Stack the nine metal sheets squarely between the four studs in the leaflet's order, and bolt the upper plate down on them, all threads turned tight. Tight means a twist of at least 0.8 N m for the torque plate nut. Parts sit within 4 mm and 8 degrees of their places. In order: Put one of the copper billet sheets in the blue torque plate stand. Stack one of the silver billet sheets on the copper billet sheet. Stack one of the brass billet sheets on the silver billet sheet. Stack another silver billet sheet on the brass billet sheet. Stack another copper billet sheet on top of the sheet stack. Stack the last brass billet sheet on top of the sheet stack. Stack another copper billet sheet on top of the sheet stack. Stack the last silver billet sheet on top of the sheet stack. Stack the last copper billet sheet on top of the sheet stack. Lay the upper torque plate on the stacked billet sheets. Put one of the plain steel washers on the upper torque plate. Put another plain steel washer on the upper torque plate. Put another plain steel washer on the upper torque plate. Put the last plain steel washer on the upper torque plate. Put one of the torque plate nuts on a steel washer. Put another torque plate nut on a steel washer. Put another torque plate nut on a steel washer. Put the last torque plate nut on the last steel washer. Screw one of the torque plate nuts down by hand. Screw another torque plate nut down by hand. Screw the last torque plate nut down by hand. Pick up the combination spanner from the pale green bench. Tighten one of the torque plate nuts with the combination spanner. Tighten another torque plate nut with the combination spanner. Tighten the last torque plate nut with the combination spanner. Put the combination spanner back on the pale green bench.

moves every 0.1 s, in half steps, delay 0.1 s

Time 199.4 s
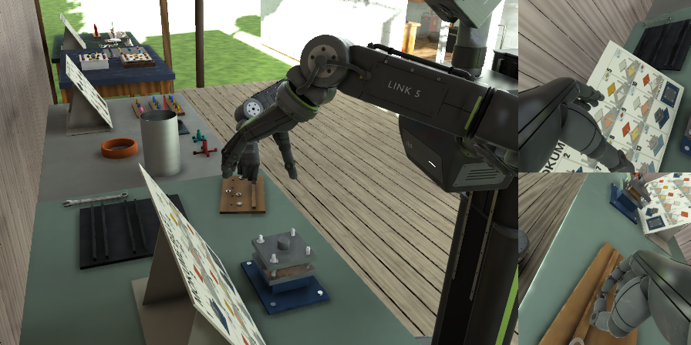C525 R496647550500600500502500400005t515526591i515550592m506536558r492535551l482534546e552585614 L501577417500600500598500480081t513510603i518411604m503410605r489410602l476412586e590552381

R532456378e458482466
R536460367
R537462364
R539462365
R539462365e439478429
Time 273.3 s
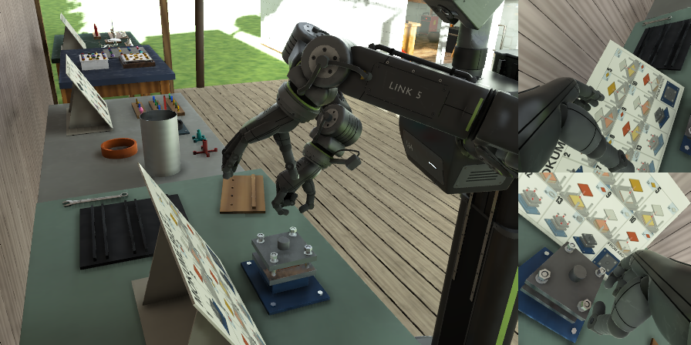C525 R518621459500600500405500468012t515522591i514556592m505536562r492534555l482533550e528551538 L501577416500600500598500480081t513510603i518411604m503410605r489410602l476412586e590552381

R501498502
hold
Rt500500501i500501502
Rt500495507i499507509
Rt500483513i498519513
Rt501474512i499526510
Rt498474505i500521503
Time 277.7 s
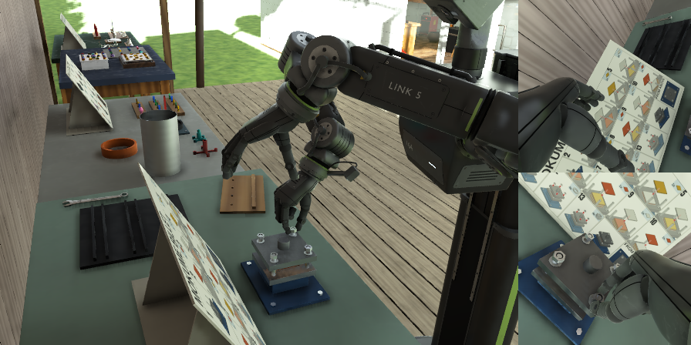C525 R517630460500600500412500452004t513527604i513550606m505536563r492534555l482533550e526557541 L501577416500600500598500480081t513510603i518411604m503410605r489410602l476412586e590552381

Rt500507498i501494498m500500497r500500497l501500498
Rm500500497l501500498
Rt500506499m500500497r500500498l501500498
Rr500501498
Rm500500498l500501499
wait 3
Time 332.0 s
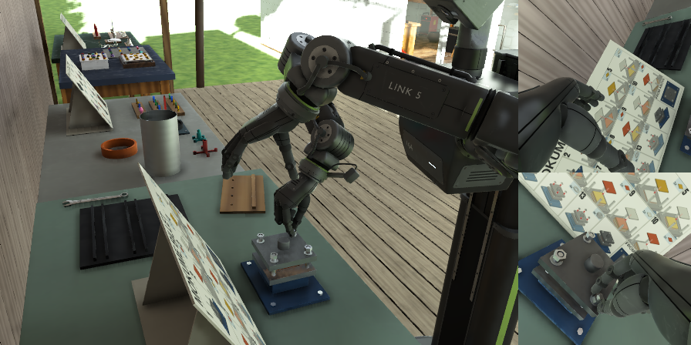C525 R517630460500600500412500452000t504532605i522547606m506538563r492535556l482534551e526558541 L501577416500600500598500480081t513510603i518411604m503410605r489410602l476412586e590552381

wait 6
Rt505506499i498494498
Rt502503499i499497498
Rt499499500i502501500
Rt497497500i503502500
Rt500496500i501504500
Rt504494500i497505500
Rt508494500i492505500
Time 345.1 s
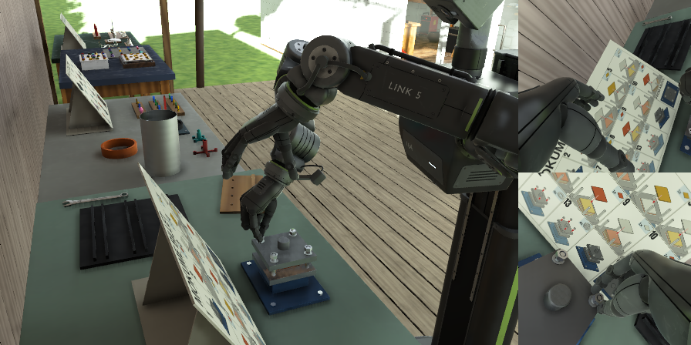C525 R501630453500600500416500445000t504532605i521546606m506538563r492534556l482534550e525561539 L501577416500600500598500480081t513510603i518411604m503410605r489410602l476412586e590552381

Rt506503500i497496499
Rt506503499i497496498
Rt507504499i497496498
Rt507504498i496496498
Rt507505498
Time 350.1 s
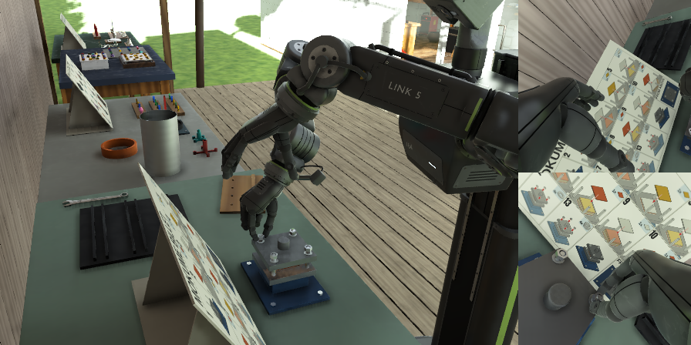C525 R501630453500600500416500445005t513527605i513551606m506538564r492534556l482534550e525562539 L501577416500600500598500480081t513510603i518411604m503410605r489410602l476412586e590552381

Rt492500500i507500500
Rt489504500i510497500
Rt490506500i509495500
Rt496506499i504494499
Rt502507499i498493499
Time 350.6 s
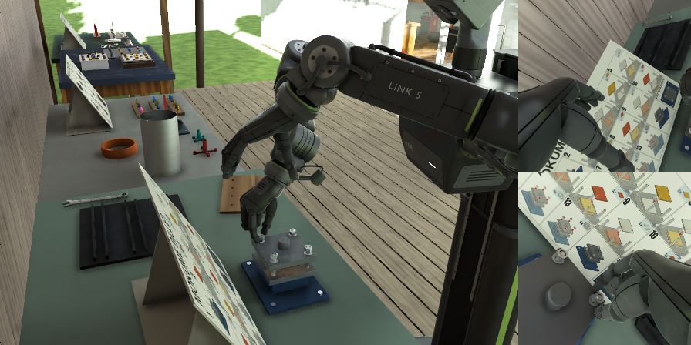C525 R501630453500600500416500445005t503527605i523551606m506538563r492534556l482534550e525562539 L501577416500600500598500480081t513510603i518411604m503410605r489410602l476412586e590552381

Rt506508499i495492498
Rt507504500
Ri497496499
hold
Rt506503499i497496498
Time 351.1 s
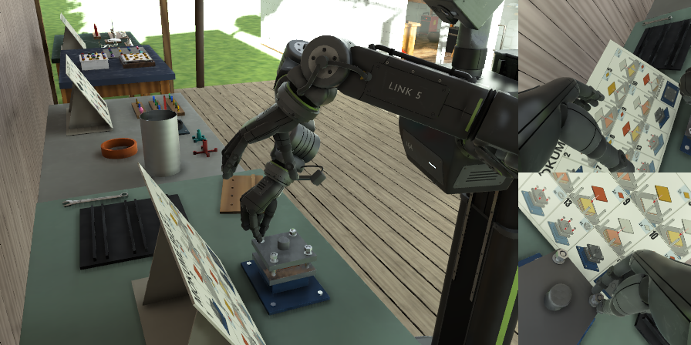C525 R501630453500600500416500445000t505532605i520547606m506538563r492534556l482534550e525562539 L501577416500600500598500480081t513510603i518411604m503410605r489410602l476412586e590552381

Rt506503499
Rt507504499i496495498
Rt507504498i496495498
Rt507505498
Rt506506498i498494498
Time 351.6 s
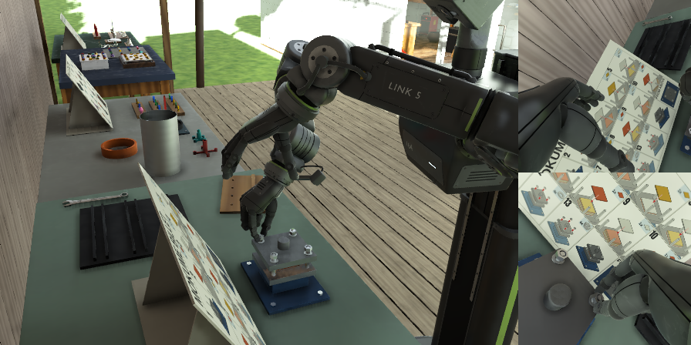C525 R501630453500600500416500445002t509529605i516549606m506538564r492534556l482534550e525562539 L501577416500600500598500480081t513510603i518411604m503410605r489410602l476412586e590552381

Rt503500500i498500500
Rt502497500i499503500
Rt502495500i500505500
Rt499496500i501503500
Rt494499500i505501500
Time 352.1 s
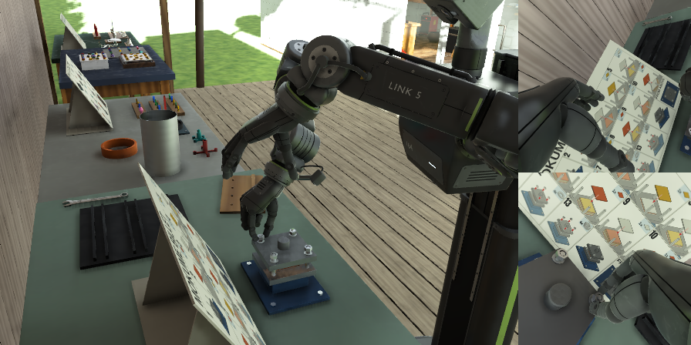C525 R501630453500600500416500445007t513526605i513552606m506538564r492534556l482534550e525562539 L501577416500600500598500480081t513510603i518411604m503410605r489410602l476412586e590552381

Rt490503500i509498500
Rt489505500i510495500
Rt494506500i506494500
Rt500507500i500493499
Rt505508499i496493498
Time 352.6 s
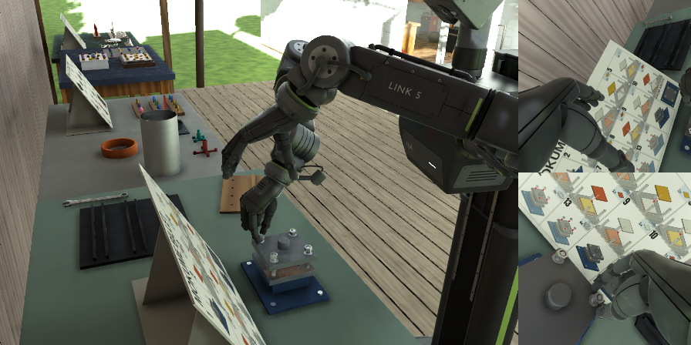C525 R501630453500600500416500445004t501528605i524550606m506538563r492534556l482534550e525562539 L501577416500600500598500480081t513510603i518411604m503410605r489410602l476412586e590552381

Rt506507499i495493498
Rt506503500i497496499
Rt506503500
Rt506503499i497496498
Rt506503499
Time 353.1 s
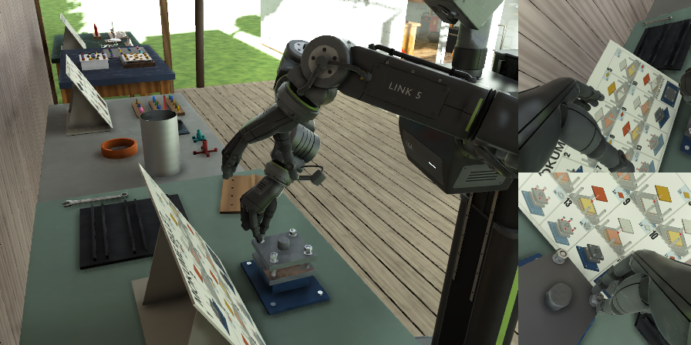C525 R501630453500600500416500445000t505532605i521547606m506538563r492534556l482534550e525562539 L501577416500600500598500480081t513510603i518411604m503410605r489410602l476412586e590552381

Rt507503498i496496498
Rt507504498i496495498
Rt507505498i496495498
Rt506506498
hold
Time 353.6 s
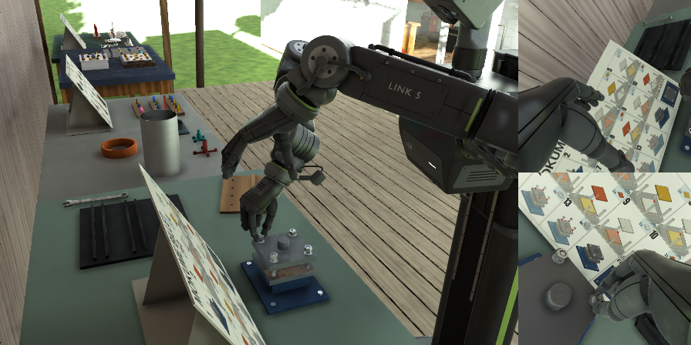C525 R501630453500600500416500445002t510529605i515549606m506538563r492534556l482534550e525562539 L501577416500600500598500480081t513510603i518411604m503410605r489410602l476412586e590552381

Rt502499500i499502500
R503498501t502495500i500504500
Rt501495500i500504500
Rt496497500i503503500
Rt491501500i507499500
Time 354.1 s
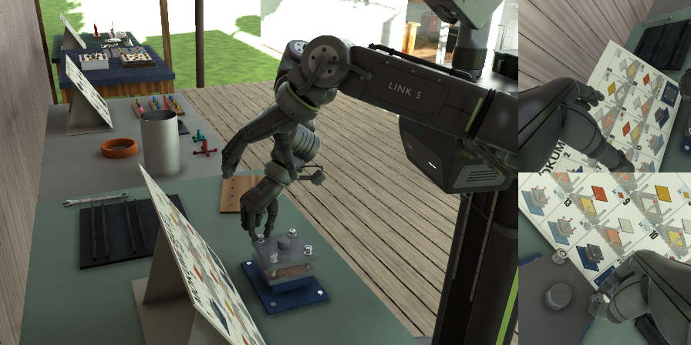C525 R501630453500600500416500445008t513525605i513553606m506538564r492534556l482534550e525562539 L501577416500600500598500480081t513510603i518411604m503410605r489410602l476412586e590552381

Rt489505500i510496500
Rt492506500i508494500
Rt497507500i503494500
Rt503507500i498493499
Rt506508499i495492498
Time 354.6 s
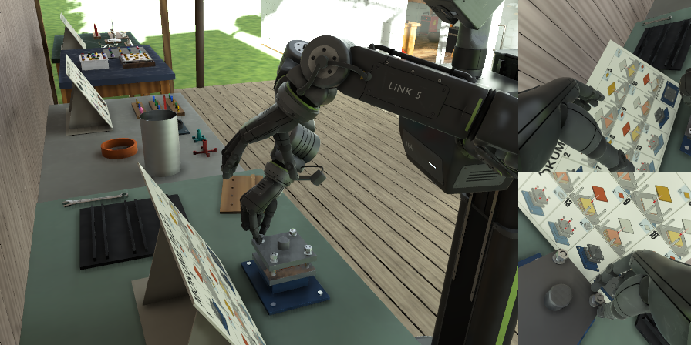C525 R501630453500600500416500445002t502529605i524549606m506538563r492534556l482534550e525562539 L501577416500600500598500480081t513510603i518411604m503410605r489410602l476412586e590552381

Rt507504500i496495499
hold
Rt506503499i497497498
Rt506503499
Rt507504499i497496498
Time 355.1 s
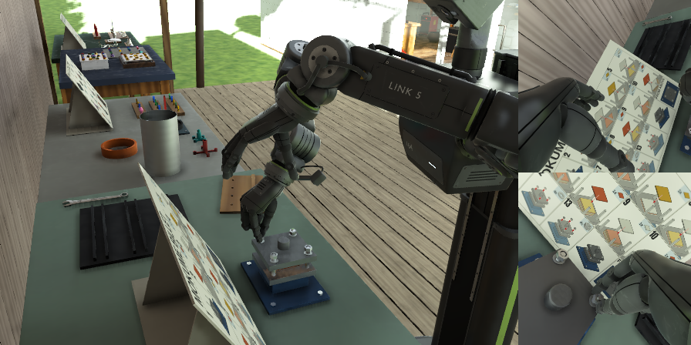C525 R501630453500600500416500445000t505531605i520547606m506538564r492534556l482534550e525562539 L501577416500600500598500480081t513510603i518411604m503410605r489410602l476412586e590552381

Rt507504498i496496498
Rt507505498
Rt507506498i497495498
Rt506506498
Rt503499500i498501500
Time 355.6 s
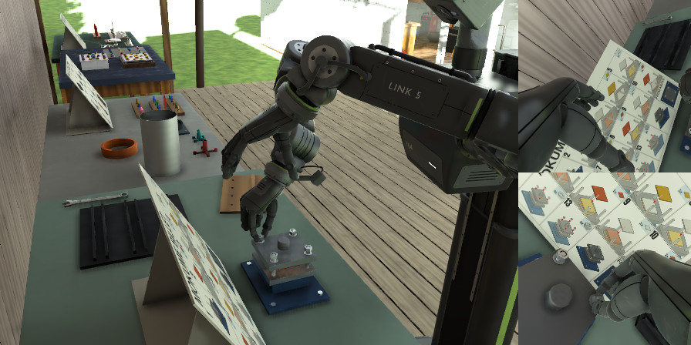C525 R501630453500600500416500445003t510528605i514549606m506538563r492534556l482534550e525562539 L501577416500600500598500480081t513510603i518411604m503410605r489410602l476412586e590552381

Rt502497500i499504500
Rt501496500i499505500
Rt499497500i502503500
R502500504t493499500i506501500
Rt490503500i510497500
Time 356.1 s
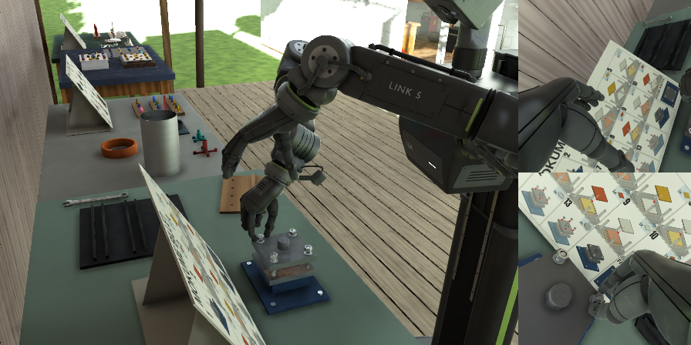C525 R501630453500600500416500445009t513524605i513554606m506538564r492534556l482534550e525562539 L501577416500600500598500480081t513510603i518411604m503410605r489410602l476412586e590552381

Rt489505500i509495500
Rt495506500i505494500
Rt501507499i499493499
Rt506508499i496492498
Rt506507499i495493498
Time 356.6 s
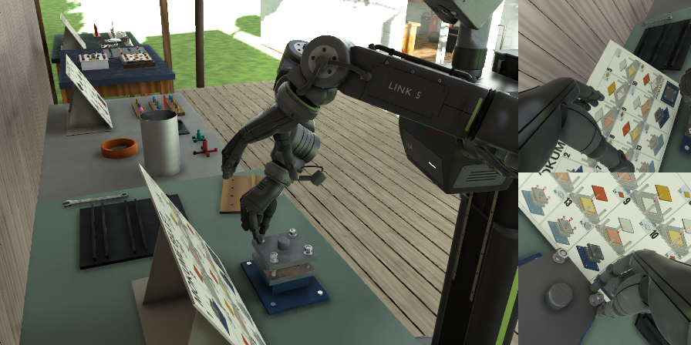C525 R501630453500600500416500445000t502530605i523548606m506538564r492534556l482534550e525562539 L501577416500600500598500480081t513510603i518411604m503410605r489410602l476412586e590552381

Rt506503500i497496499
hold
Rt506503499i497496498
Rt506503499
Rt507503499i496495498
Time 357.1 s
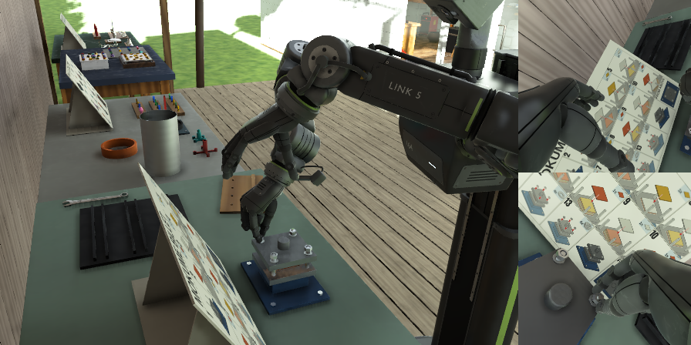C525 R501630453500600500416500445000t506531605i520548606m506538564r492534556l482534550e525562539 L501577416500600500598500480081t513510603i518411604m503410605r489410602l476412586e590552381

Rt507504498i496495498
Rt507505498
Rt506506498i498494498
hold
Rt502498500i499502500
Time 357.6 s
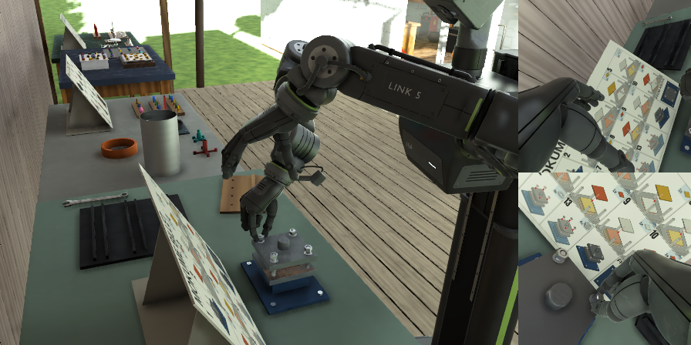C525 R501630453500600500416500445003t511528605i514550606m506538564r492534556l482534550e525562539 L501577416500600500598500480081t513510603i518411604m503410605r489410602l476412586e590552381

Rt502495500i499505500
Rt500495500i500504500
Rt495497500i504502500
Rt491502500i509498500
Rt489505500i510496500
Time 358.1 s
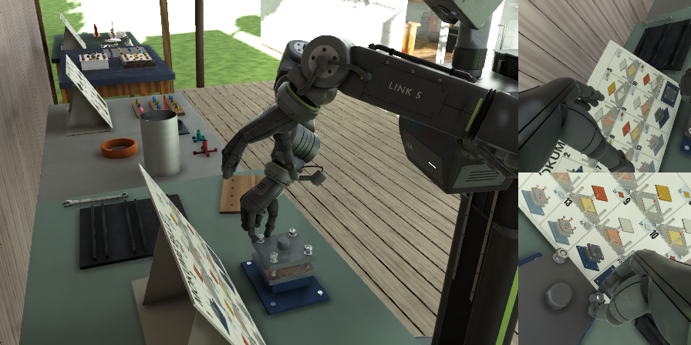C525 R501630453500600500416500445010t512524605i514554606m506538564r492534556l482534550e525562539 L501577416500600500598500480081t513510603i518411604m503410605r489410602l476412586e590552381

Rt493506500i507494500
Rt498507500i501494499
Rt504508499i497493498
Rt506508499i495493498
Rt506504500i497495499
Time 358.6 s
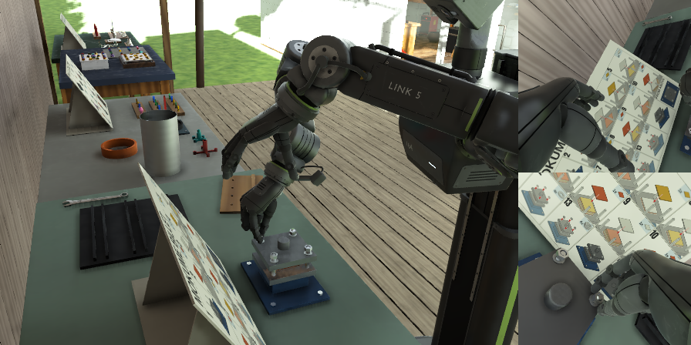C525 R501630453500600500416500445000t503532605i522547605m506538564r492534556l482534550e525562539 L501577416500600500598500480081t513510603i518411604m503410605r489410602l476412586e590552381

hold
Rt506503499i497496498
Rt507503499
Ri496496498
Rt507504498i496495498
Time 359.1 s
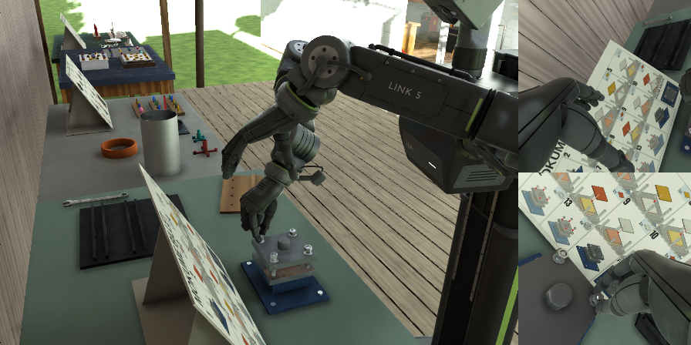C525 R501630453500600500416500445000t506531605i519548606m506538564r492534556l482534550e525562539 L501577416500600500598500480081t513510603i518411604m503410605r489410602l476412586e590552381

Rt507505498i496495498
Rt507505498
hold
Rt503499500i499501500
Rt502496500i499504500
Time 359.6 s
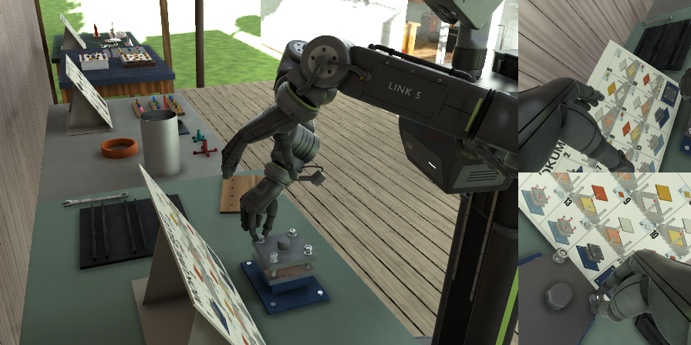C525 R501630453500600500416500445003t512528605i513550606m506538564r492534556l482534550e525562539 L501577416500600500598500480081t513510603i518411604m503410605r489410602l476412586e590552381

Rt501495500i499504500
Rt497497500i503503500
Rt492500500i507500500
Rt489504500i510497500
Rt490506500i509495500
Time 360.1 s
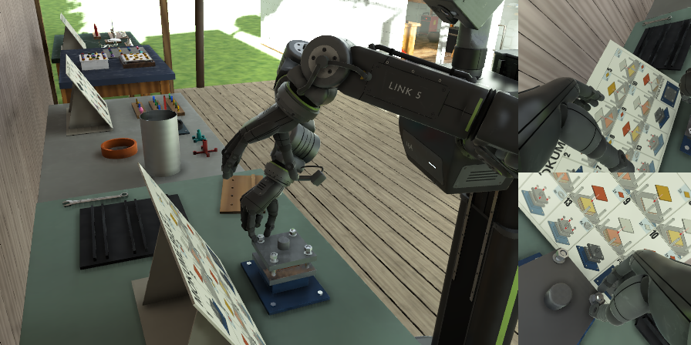C525 R501630453500600500416500445009t510524605i516554606m506538564r492534556l482534550e525562539 L501577416500600500598500480081t513510603i518411604m503410605r489410602l476412586e590552381

Rt496506500i504494500
Rt502507499i498493499
Rt506508499i495492498
Rt507505500
Ri497496499
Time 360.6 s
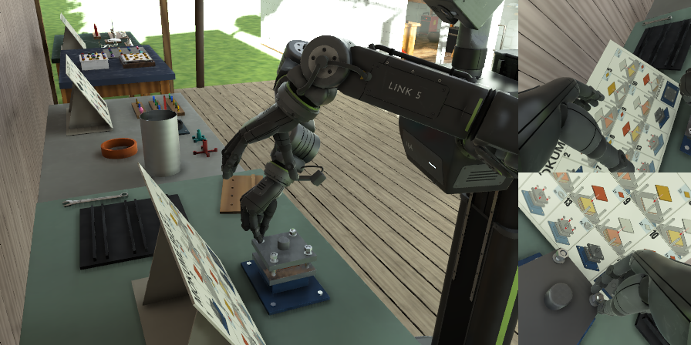C525 R501630453500600500416500445000t504533605i522546606m506538564r492534556l482534550e525562539 L501577416500600500598500480081t513510603i518411604m503410605r489410602l476412586e590552381

Rt506503500
Rt506503499i497496498
Rt507503499i497496498
Rt507503498i496495498
Rt507504498i496495498
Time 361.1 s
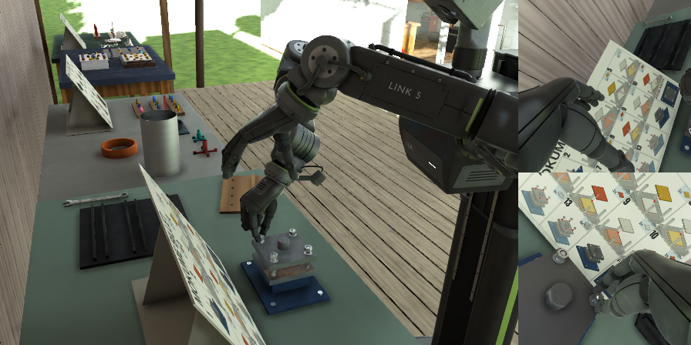C525 R501630453500600500416500445000t507531605i519548606m506538564r492534556l482534550e525562539 L501577416500600500598500480081t513510603i518411604m503410605r489410602l476412586e590552381

Rt507505498
Ri498494498
Rt503500500i498500500
Rt502497500i499503500
Rt501495500i499504500
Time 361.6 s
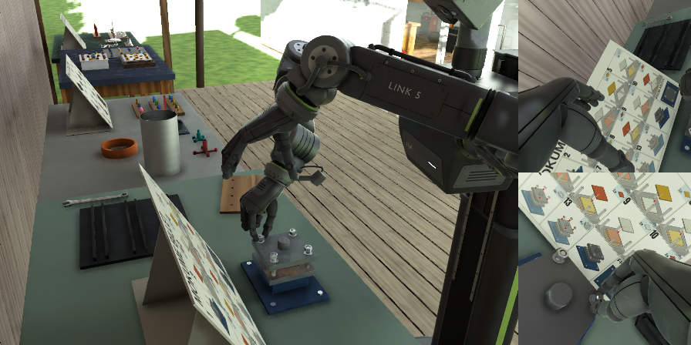C525 R501630453500600500416500445003t512528605i513550606m506538564r492534556l482534550e525562539 L501577416500600500598500480081t513510603i518411604m503410605r489410602l476412586e590552381

Rt499496500i501503500
Rt494498500i505501500
Rt490503500i509498500
Rt489505500i510495500
Rt494506500i506495500
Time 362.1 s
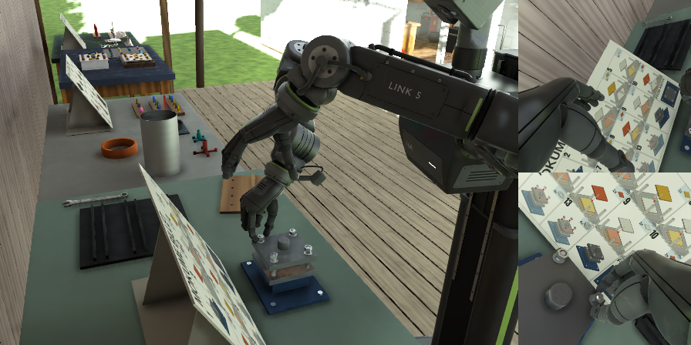C525 R501630453500600500416500445009t508524605i518553606m506538564r492534556l482534550e525562539 L501577416500600500598500480081t513510603i518411604m503410605r489410602l476412586e590552381

Rt500507500i501494499
Rt505508499i496493498
Rt506508499i495492498
Rt506504500i497495499
Rt506503500i498496499
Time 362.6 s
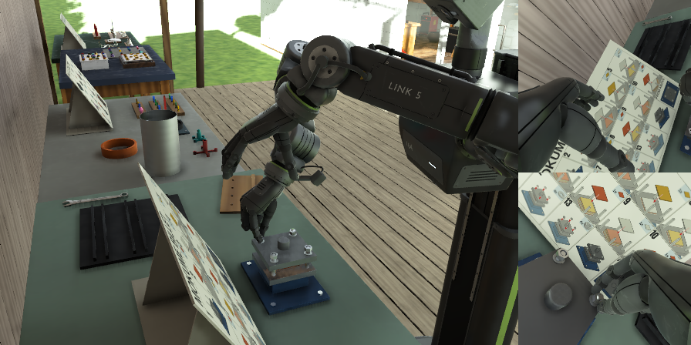C525 R501630453500600500416500445000t504533605i521546606m506538564r492534556l482534550e525562539 L501577416500600500598500480081t513510603i518411604m503410605r489410602l476412586e590552381

Rt506503499i497496498
Rt507503499
Ri496496498
Rt507504498i496495498
Rt507505498i496495498
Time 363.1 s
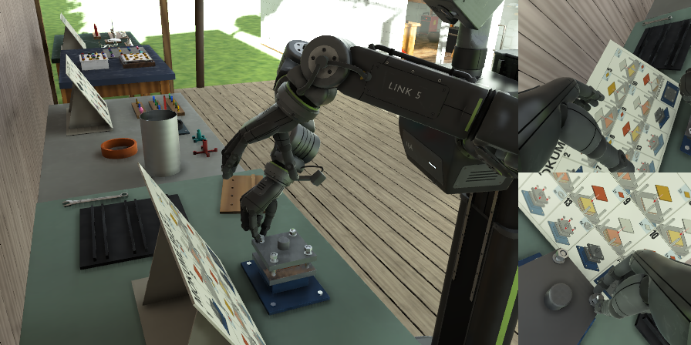C525 R501630453500600500416500445000t507530605i518548606m506538564r492534556l482534550e525562539 L501577416500600500598500480081t513510603i518411604m503410605r489410602l476412586e590552381

Rt507506498
hold
Rt502498500i499501500
Rt501495500i499504500
hold
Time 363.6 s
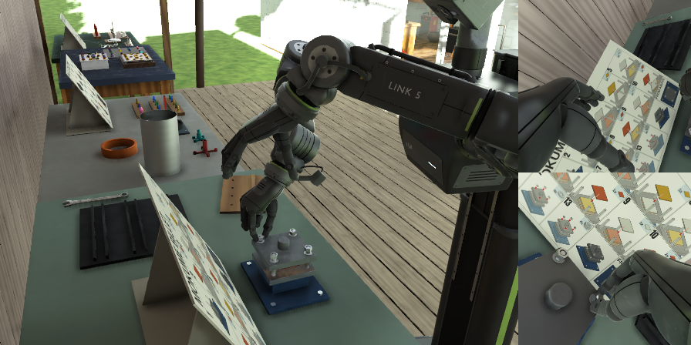C525 R501630453500600500416500445004t513528605i513550606m506538564r492534556l482534550e525562539 L501577416500600500598500480081t513510603i518411604m503410605r489410602l476412586e590552381

Rt496497500i503503500
R501500502t492501500i508500500
Rt489504500i511496500
Rt492506500i508494500
Rt497507499i502494499
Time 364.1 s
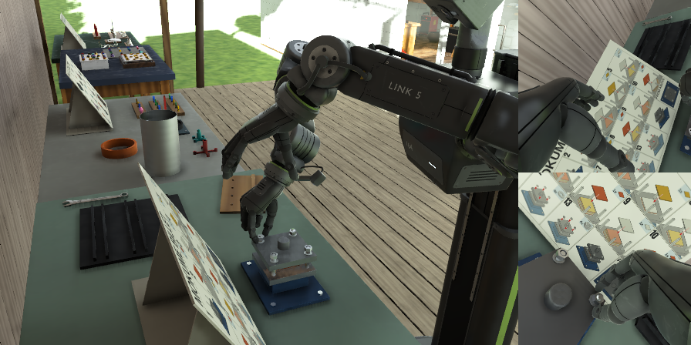C525 R501630453500600500416500445008t505525605i520553606m506538564r492534556l482534550e525562539 L501577416500600500598500480081t513510603i518411604m503410605r489410602l476412586e590552381

Rt503508499i497493498
Rt506508499i496493498
Rt507504500i497495499
Ri497496499
hold
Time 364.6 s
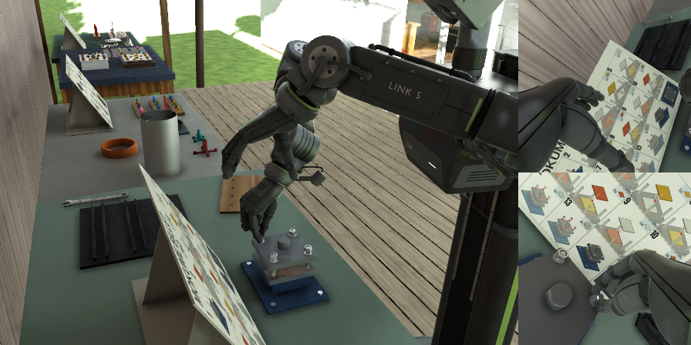C525 R501630453500600500416500445000t504532605i521546606m506538564r492534556l482534550e525562539 L501577416500600500598500480081t513510603i518411604m503410605r489410602l476412586e590552381

Rt506503499i497496498
Rt507503499i497496498
Rt507504498i496496498
Rt508505498i496495498
Ri497495498
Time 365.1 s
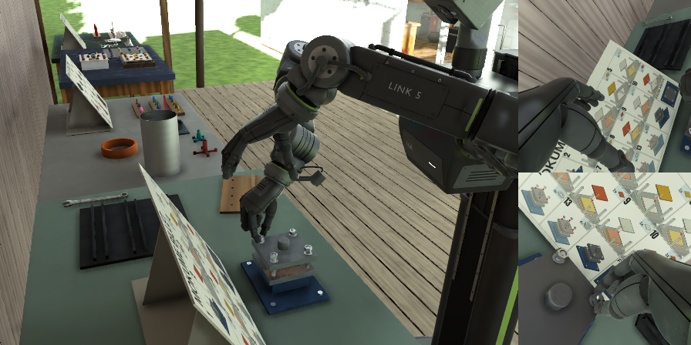C525 R501630453500600500416500445001t507529605i517548606m506538564r492534556l482534550e525562539 L501577416500600500598500480081t513510603i518411604m503410605r489410602l476412586e590552381

Rt506506498
Rt503500500i499501500
Rt503497500i499504500
Rt502496500i499505500
Rt498497500i501503500
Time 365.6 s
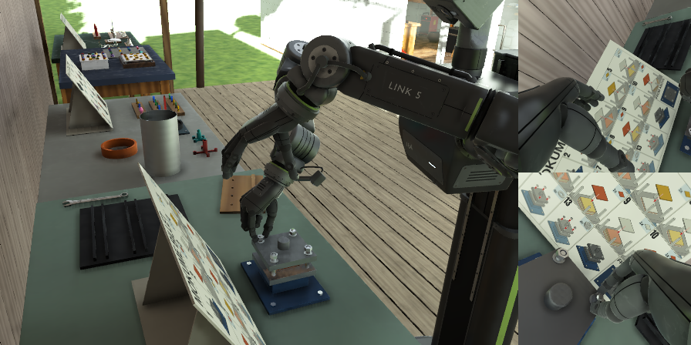C525 R501630453500600500416500445005t513527605i513551606m506538564r492534556l482534550e525562539 L501577416500600500598500480081t513510603i518411604m503410605r489410602l476412586e590552381

Rt493499500i506501500
Rt489503500i509497500
Rt490505500i510495500
Rt495506500i505494500
Rt501507499i499493499
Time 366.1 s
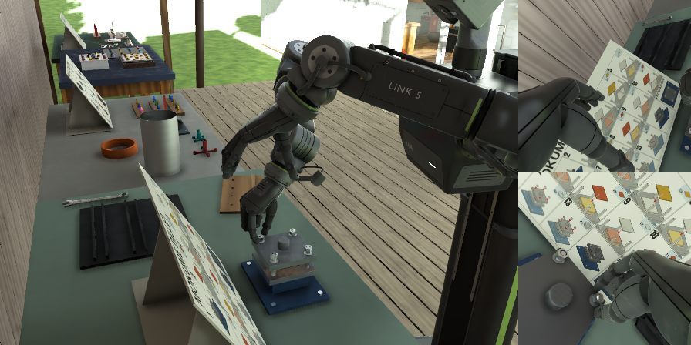C525 R501630453500600500416500445006t503526605i522552606m506538564r492534556l482534550e525562539 L501577416500600500598500480081t513510603i518411604m503410605r489410602l476412586e590552381

Rt506508499i496492498
Rt506507499i496493498
Rt506503500i497496499
hold
Rt507503499i497496498
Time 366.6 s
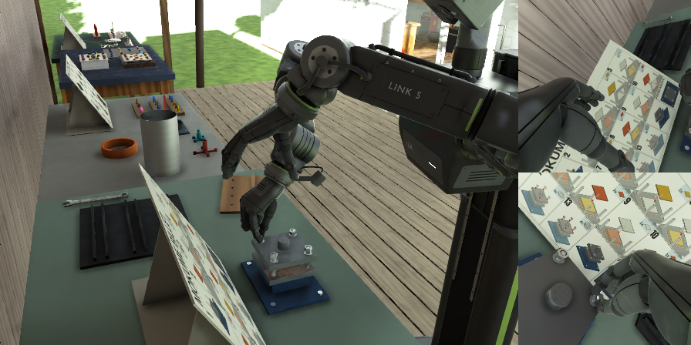C525 R501630453500600500416500445000t504532605i521546606m506538564r492534556l482534550e525562539 L501577416500600500598500480081t513510603i518411604m503410605r489410602l476412586e590552381

Ri497496498
Rt507504499i496496498
Rt507504498i496496498
Rt507505498i496495498
Rt507506498
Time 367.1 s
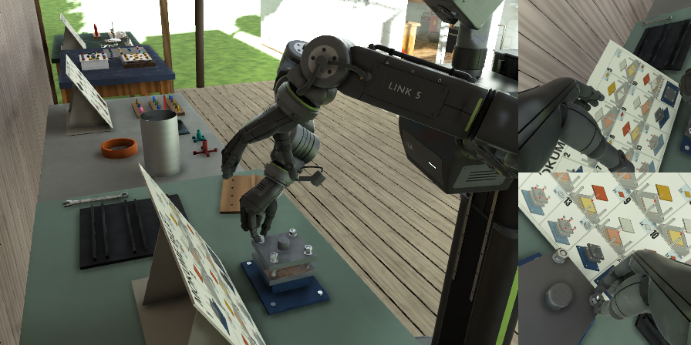C525 R501630453500600500416500445002t508529605i516549606m506538564r492534556l482534550e525562539 L501577416500600500598500480081t513510603i518411604m503410605r489410602l476412586e590552381

hold
Rt502498500i499502500
Rt502495500i499505500
Rt500496500i500505500
Rt495498500i504502500
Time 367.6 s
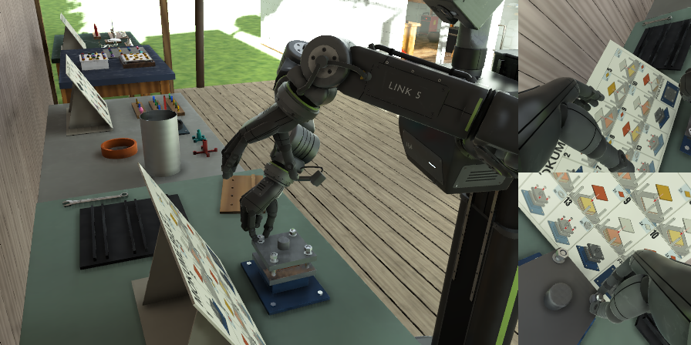C525 R501630453500600500416500445006t513526605i513552606m506538564r492534556l482534550e525562539 L501577416500600500598500480081t513510603i518411604m503410605r489410602l476412586e590552381

Rt491502500i509499500
Rt489505500i510495500
Rt493506500i507494500
Rt498506500i501494500
Rt504507500i497493499
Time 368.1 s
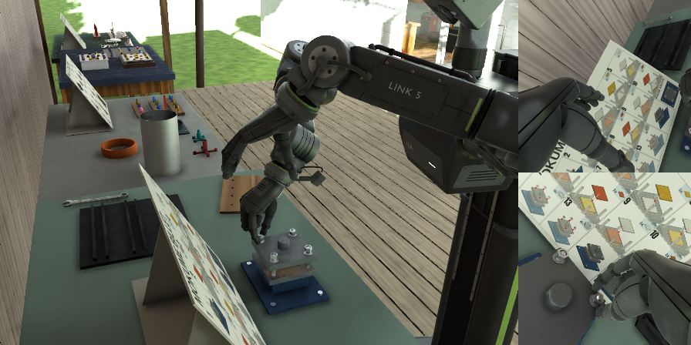C525 R501630453500600500416500445004t502528605i523550606m506538564r492534556l482534550e525562539 L501577416500600500598500480081t513510603i518411604m503410605r489410602l476412586e590552381

Rt506508499i495492498
Rt507504500i497495499
Rt506503499
Rt506503499i497496498
Rt506503499
